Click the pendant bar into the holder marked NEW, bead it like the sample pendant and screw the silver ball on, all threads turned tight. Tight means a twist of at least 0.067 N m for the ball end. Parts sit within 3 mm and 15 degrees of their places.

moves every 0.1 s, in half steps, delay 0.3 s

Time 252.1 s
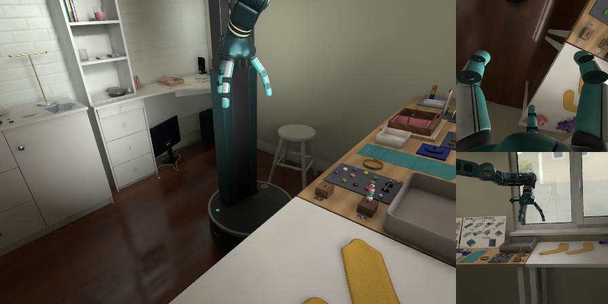C526 R504545432500600500559500419148t500416653i573542653m427542653e524475482

hold
B500500497
B500500488
B500500475
R497500501 B500500462
B500500451
R494500501 B500500442
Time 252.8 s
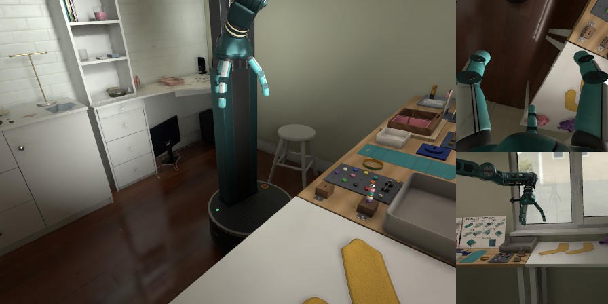C526 R502545432500600500558500418148t500416653i573542653m427542653e522475482

B500500435
B500500430
B500500426
B500500423
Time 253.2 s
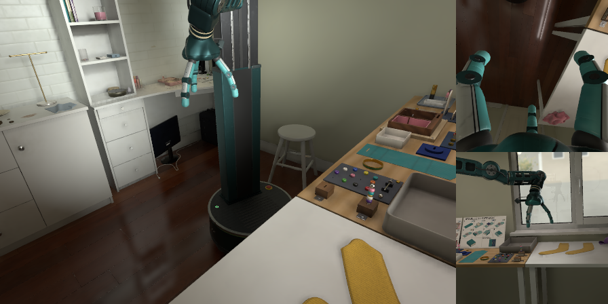C526 R481545437500600500545500411148t500416653i573542653m427542653e508475483

B500500423
B500500427
B500500432
B500500438
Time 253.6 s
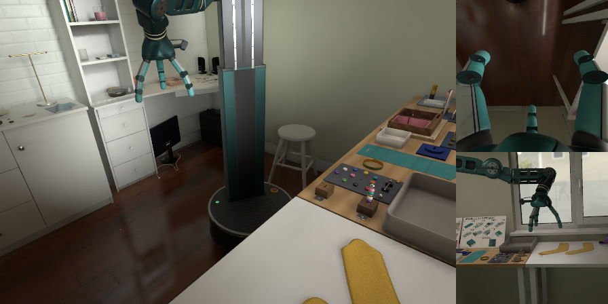C526 R446545453500600500522500402148t500416653i573542653m427542653e487475489

B500500446
B500500455
B500500466
R501500498 B500500479
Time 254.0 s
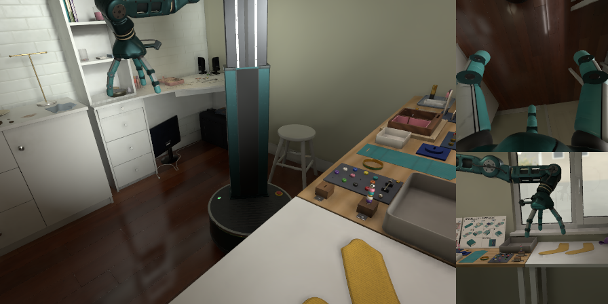C526 R424545469500600500504500400148t500416653i573542653m427542653e469475499

R502500497 B500500491
B505500499
R504498498 B516500501
B528500501
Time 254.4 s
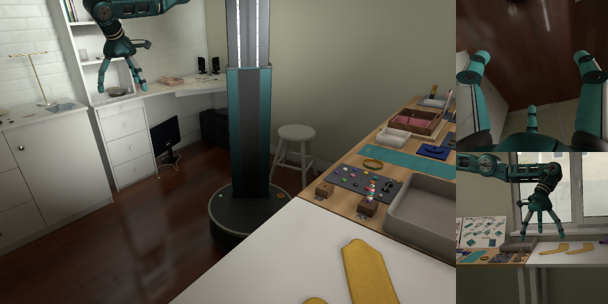C526 R412545481500600500492500400148t500416653i573542653m427542653e460475506

B538500501
B547500501
B555500500
B561500500
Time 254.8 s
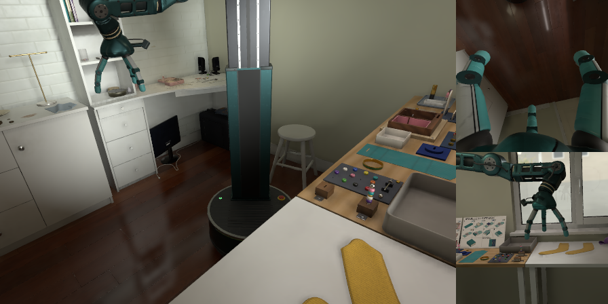C526 R412544475500600499492499400148t500416653i573542653m427542653e459475499

B564500500
B565500501
B563500501
B559500500
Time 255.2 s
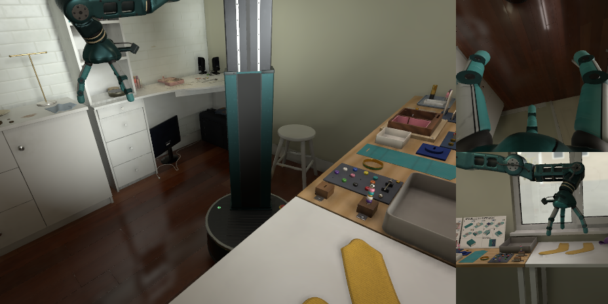C526 R411545450500600500493500400148t500416653i573542653m427542653e458475476

B553500500
B546500500
B536500500
B525500500
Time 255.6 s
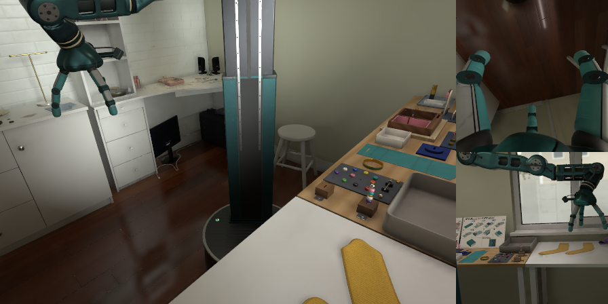C526 R409545422500600500493500400148t500416653i573542653m427542653e456475448

B513500500
hold
hold
hold
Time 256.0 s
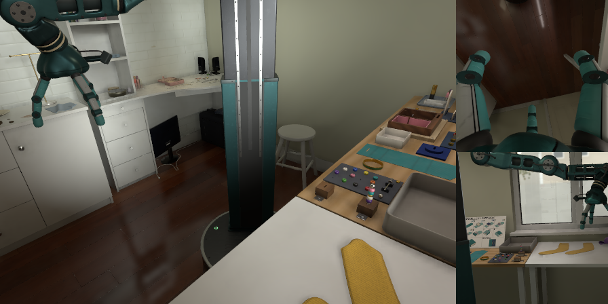C526 R408545405500600500493500400148t500416653i573542653m427542653e455475432

hold
hold
hold
hold
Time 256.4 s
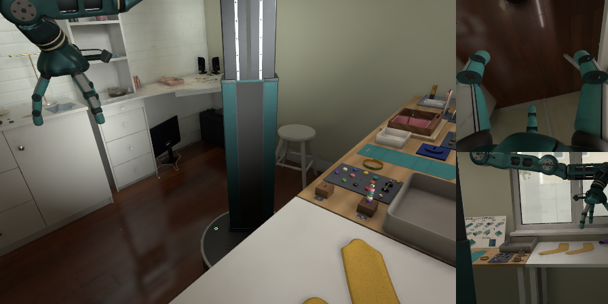C526 R408544406500600500493500400148t500416653i573542653m427542653e455475431

hold
hold
R515508476494502501500t500505500i495497500m505497500
R533520448490504501500t500511500i491495500m509495500
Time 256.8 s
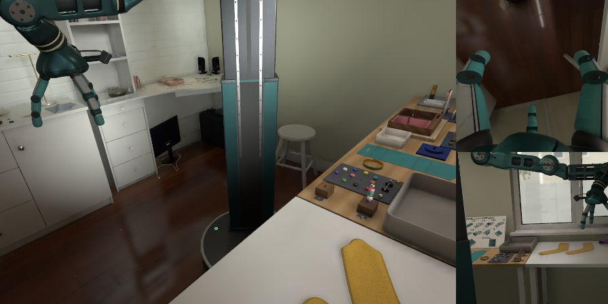C526 R407545405500600500493500400148t500416653i573542653m427542653e455475431

R552530422486506503500t500511500i490494500m510494500
R567534405482506503500t500509500i491495500m509495500
R580534401480508502500t500506500i491495500m509495500
R585534404479510499500t500505500i491495500m509495500
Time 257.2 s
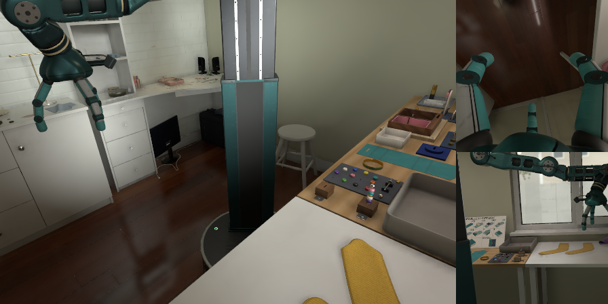C526 R412547398499600495491495401135t500424653i565538653m434538653e457476429

R590532410481510497500t500505500i491495500m509495500
R594530415482510495500t500507500i491495500m509495500
R603530421483512494500t500508500i490494500m510494500
R607528426484512492500t500508500i490494500m510494500
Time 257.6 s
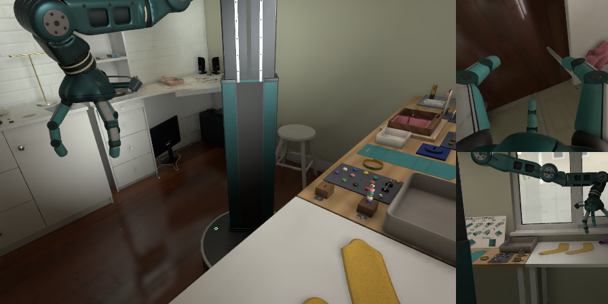C526 R430555376498598481484481403112t500433653i554531653m446531653e467482423

R611526433486512489500t500508500i490494500m510494500
R614524440487514487500t500508500i490494500m510494500
R619524448487514487500t500508500i489494500m511494500
R622522454490512486500t500509500i489494500m511494500
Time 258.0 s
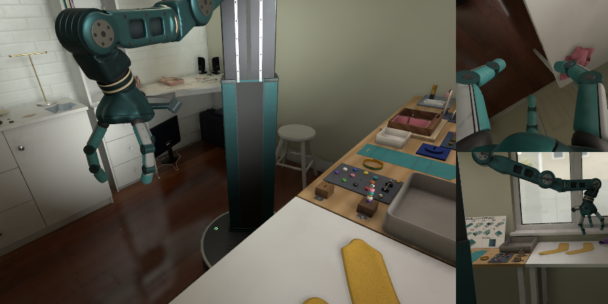C526 R450561361500596471476472407090t500441653i544526653m456526653e478490418

R624520465494512484500t500512500i489494500m511494500
R629518473496512481500t500512500i489493500m511493500
R629520483498512480500t500513499i488493499m511493499
R629516492501512479500t500513499i488493499m512493499
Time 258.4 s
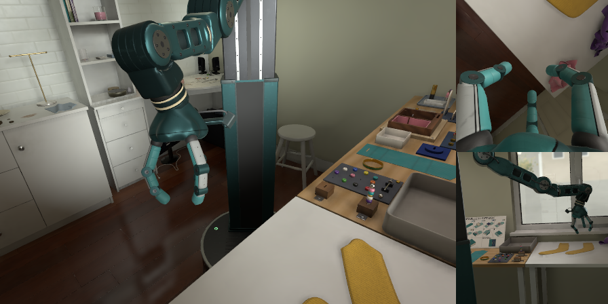C526 R476566349505593463463467413064t500452653i532518653m468518653e490497416

R630514500504512479500t500513500i495497500m507496500
R631514507506512480500t500512500i496497500m504497500
R630512516508512479500t500512500i497498500m503498500
R629510525511510479500t500502499i495497498m505497498
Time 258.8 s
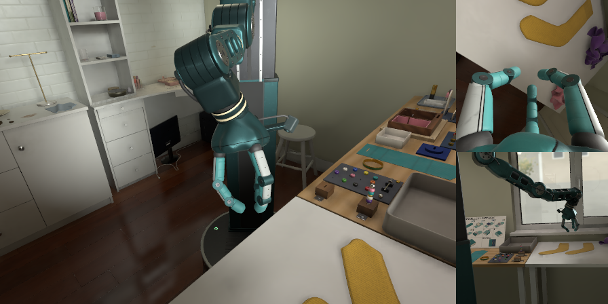C526 R509570345515591462449474418028t500470652i516509652m483510652e502503417

R626510533512508477500t500508496i486492493m514492493
R625508539514508478500t500504500i499500500m501500500
R621504549517508480500t500506499i495497498m504497498
R618502556520506480500t500511495i487493492m512493492
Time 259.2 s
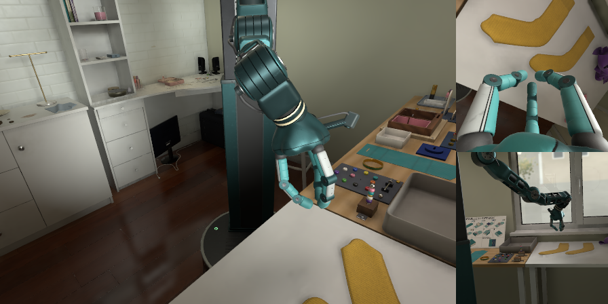C526 R538573350526591467439488421014t500481652i512507652m489507652e513509420

R615500566523504479500t500498501i503502502m497502502
R609498572526502481500t500496503i506504503m494504503
R604496578527502484500
R599494582527500484500
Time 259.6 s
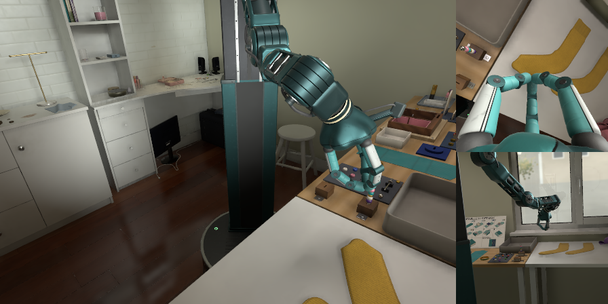C526 R562573360536590476435506424000t500489649i506504649m494504649e523515425

R595490589530500483500
R589486595531498484500
R581484599533496485500
R575482602535494487500
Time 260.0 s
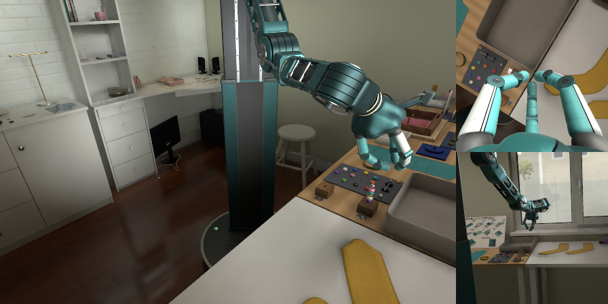C526 R588572380548588496436532430011t500485652i512507652m488507652e531520432

R565480606535494489500
R556478602536492492500
R540480582528492494500
R527486558519494496500
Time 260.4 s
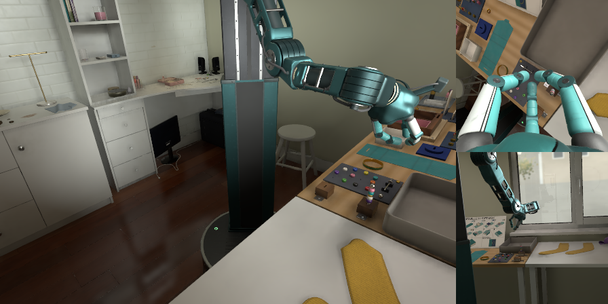C526 R604569400555582516441552438012t500485652i512507652m488507652e536524440

R514494530511498498500
hold
hold
hold
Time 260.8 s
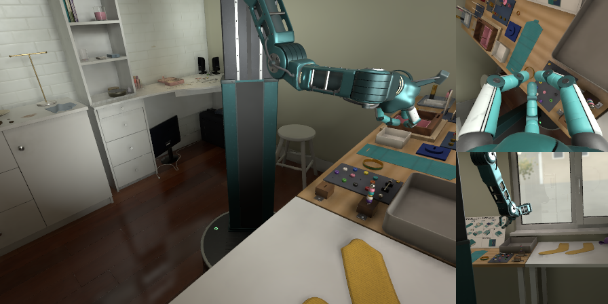C526 R613565419556575536446566447012t500485652i512507652m488507652e539527447

hold
hold
R500506500e501506498
R500518500e501518498
R500530500e500530500
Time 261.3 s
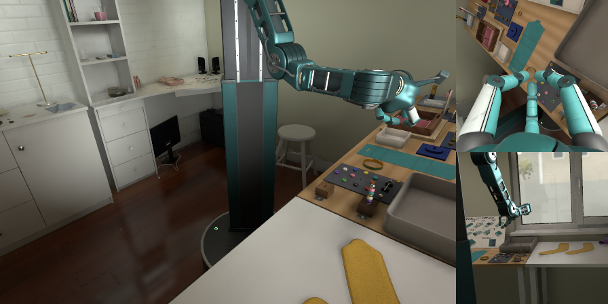C526 R614564420557574537447567449012t500485652i512507652m488507652e539528447

R500540500e501536498
R500550500e501538498
R500546500e501538498
R500540500e501538498
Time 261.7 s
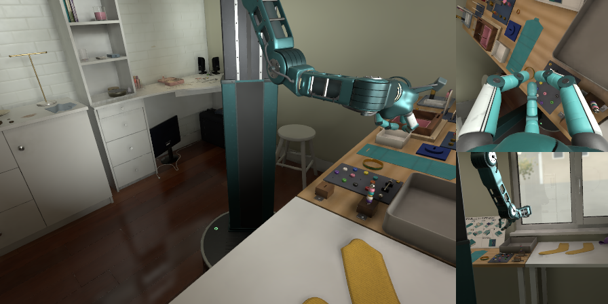C526 R614569420557574537447567449012t500485652i512507652m488507652e539531447

R500538500e501538498
R500536500e500538500
R500534500e500538500
R500538500e500538500
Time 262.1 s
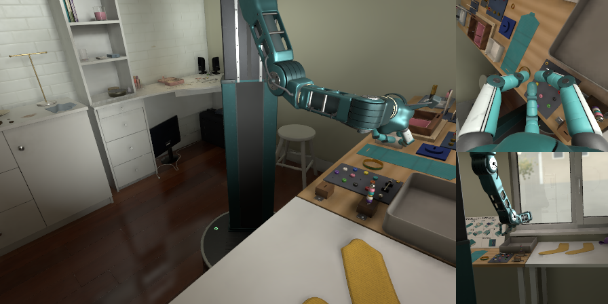C526 R614579420557574537447567449012t500485652i512507652m488507652e539539447

R500540500e500540500
R498540499e500540500
R498538499e500540500
R500540500e500540500
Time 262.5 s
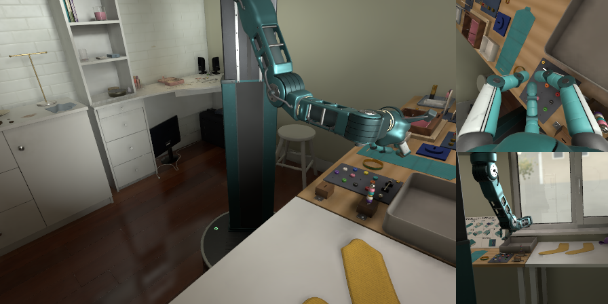C526 R614587420557574537447567449012t500485652i512507652m488507652e539548447

R500538500e500540500
R500538500e500540500
R500538500e500540500
R500532500e500540500
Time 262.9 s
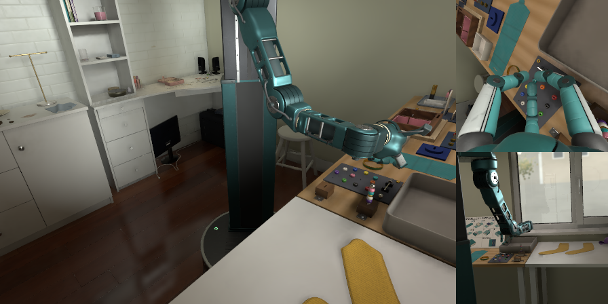C526 R614596420557574537447567449012t500485652i512507652m488507652e539557447

R500520500e499534502
Re500518500
hold
hold
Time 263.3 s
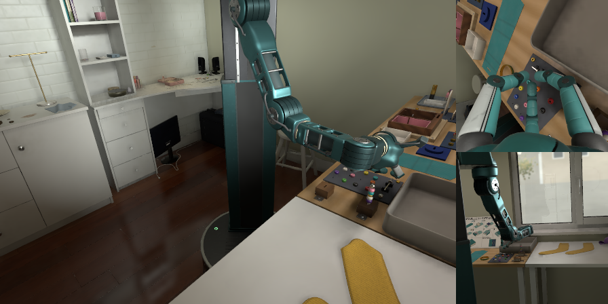C526 R614604420557574537446567449012t500485652i512507652m488507652e539565447

hold
R500502500
hold
hold
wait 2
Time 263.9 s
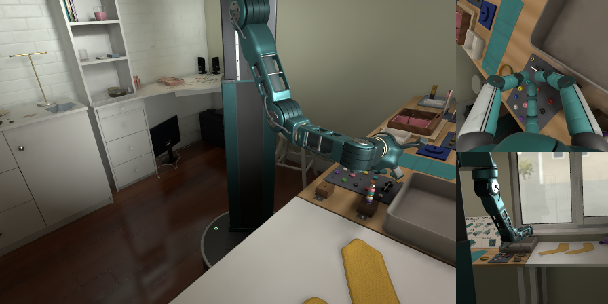C526 R614604420557574537447567449012t500485652i512507652m488507652e539568447

R503518499
R507536500
R507540500
R506538499
R504528500
R503520499
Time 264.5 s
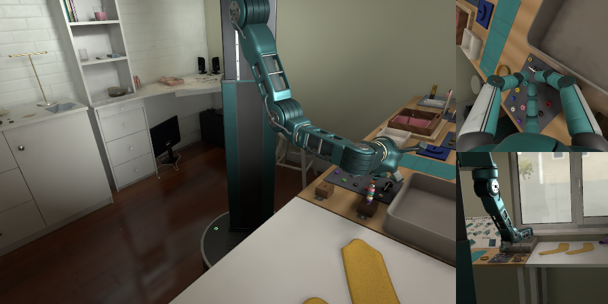C526 R615608420557573537447567449012t500485652i512507652m488507652e540567446

R500518500
R500516500500502500500
R500510500
hold
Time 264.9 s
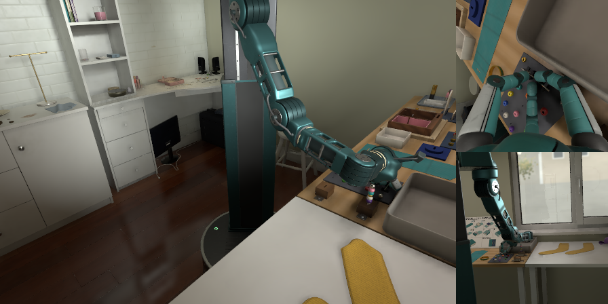C526 R615615420557573537447567449012t500485652i512507652m488507652e541566444

Rm499501501
hold
Rt500503500i498499500m500500501
Rt500505500i496498500m502499501
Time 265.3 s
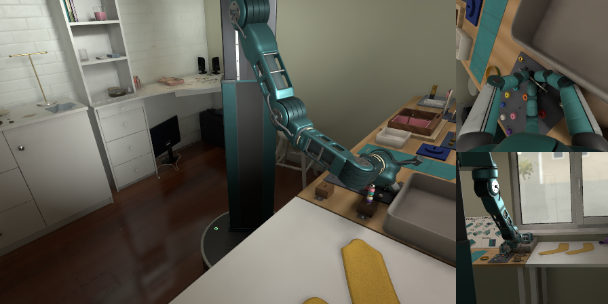C526 R615617420557573536446567449011t500485652i512507652m489506651e541565444

Rt500501500m503498501
Rt500500499i496498500m504498500
Ri499500500m504497500
Rt500502499m501500499
Rt500506498i495497497m504497497
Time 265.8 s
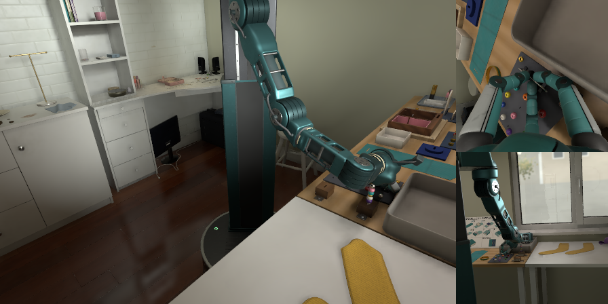C526 R615617420558573536446567449007t500486653i510506652m490506653e541565444

Rt500508497i492495495m507496495
hold
Ri493496496
hold
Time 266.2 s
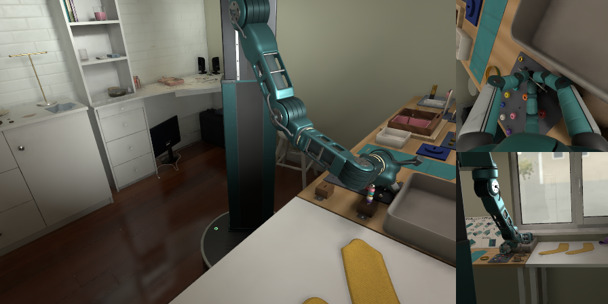C526 R615617420557573536446567449006t500485653i509505653m492505653e541565444

hold
R500500500
R500490500e501486498
R500476500t500502499i495497497m505497497e501470498
R500462500t500499500i496498498m504498498e501460498
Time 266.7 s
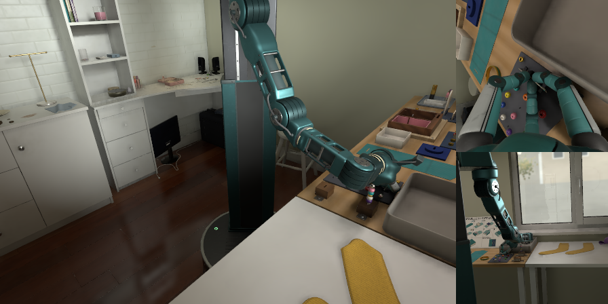C526 R615617420558573536446567449004t500487652i508505652m493504652e542565444

R500452500e499460502
R500444500e498460503
R500448500e499460502
R500456500e500458500
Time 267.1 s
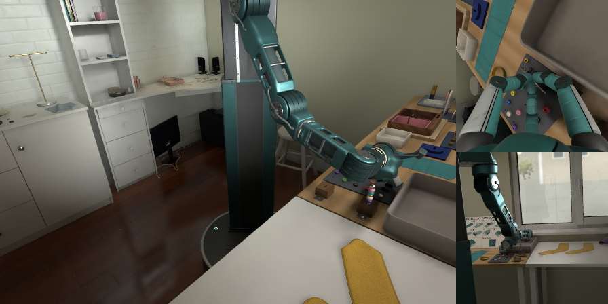C526 R616610420557573536446567449001t500491651i508505652m493504652e542560444

R500460500e501458498
R500460500e501458498
R500458500e500458500
R500458500e500458500
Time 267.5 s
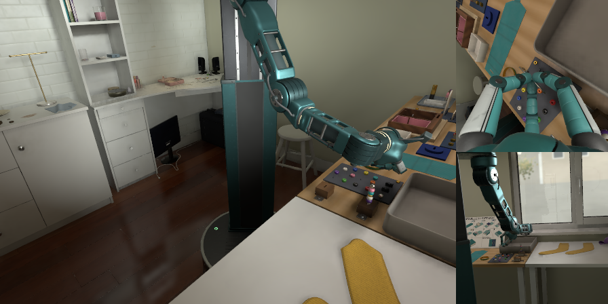C526 R616599420557574536446567449002t500490651i508505652m493504652e541551445

R500460500e501458498
R500462500e501458498
R500460500e501458498
R499466502e502456497
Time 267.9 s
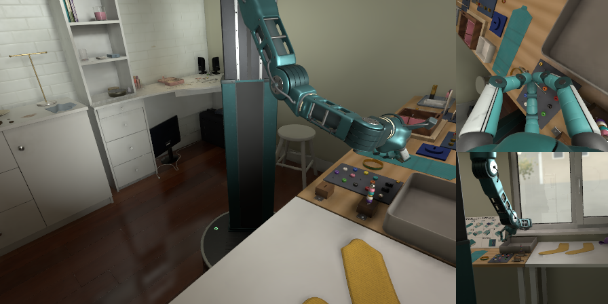C526 R616591420557574536446567449002t500490651i508505652m493504652e541542444

R499478502e503464495
hold
hold
hold
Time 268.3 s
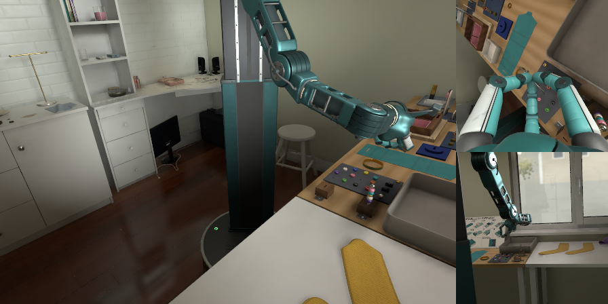C526 R616583420557573536446567449002t500490651i508505652m493504652e541532444

hold
hold
R499498502503496499500
R497498505507494500500
R498498503507494500500
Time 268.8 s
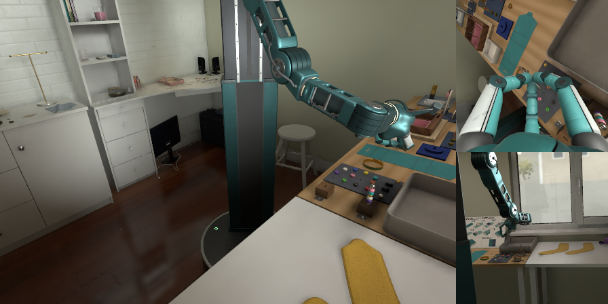C526 R616582420557573536446567449002t500490651i508505652m493504652e542530444

R498498503507494500500
hold
R499498502502498501500
R499500502
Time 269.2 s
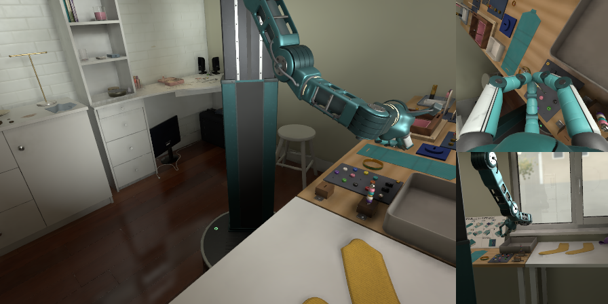C526 R615582421556572541448569450002t500490651i508505652m493504652e543528441

hold
hold
R500506500e500508500
R500520500e500522500
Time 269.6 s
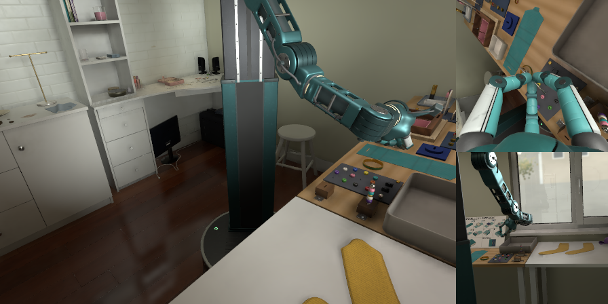C526 R615582421555571544449570450002t500490651i508505652m493504652e544527440

R500534500e500536500
R501544498e501540498
R501554498e504536493
R500552500e503536495
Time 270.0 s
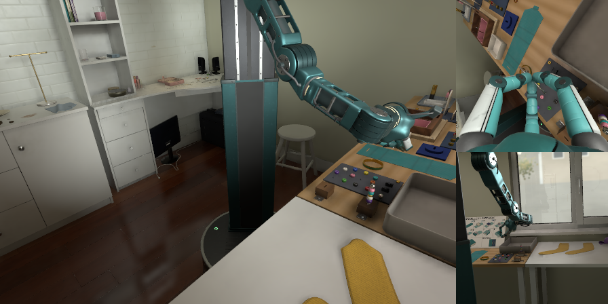C526 R615584421555571544449570450002t500490651i508505652m493504652e544529440

R500544500e501540498
R500538500e499544502
R500540500e499542502
R499542502e499542502
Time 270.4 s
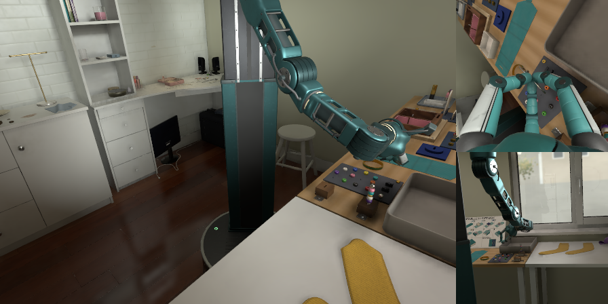C526 R615595421555571544449570450002t500490651i508505652m493504652e545537438

R500540500e500542500
R500540500e500542500
R500540500e500542500
R500538500e498544503
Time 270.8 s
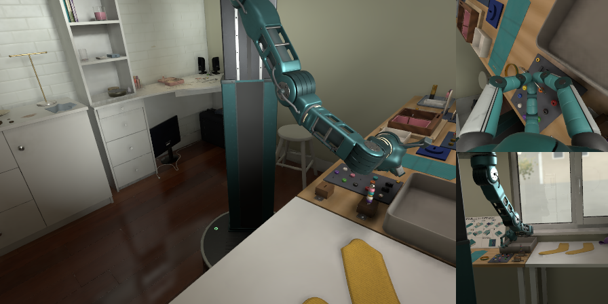C526 R615603421555571544449570450002t500490651i508505652m493504652e545546439

R500528500e495550508
R500512500e496532507
hold
R500500500
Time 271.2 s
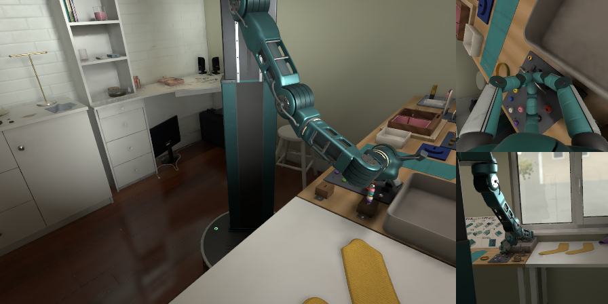C526 R615613421555571544449570450002t500490651i508505652m493504652e544556439

hold
hold
hold
hold
